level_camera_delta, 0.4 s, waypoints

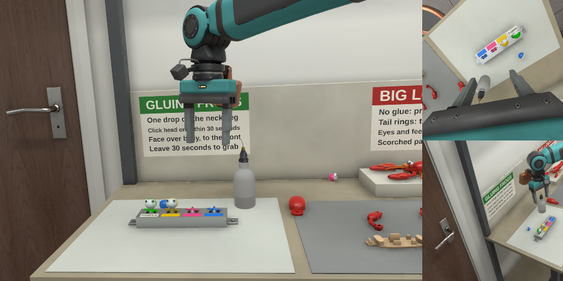R -14 151 767, -5 99 -9, -90 0 44, 72. Camera 1122, -1 20 98, 100 5 0

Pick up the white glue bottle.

R596482545460536528500
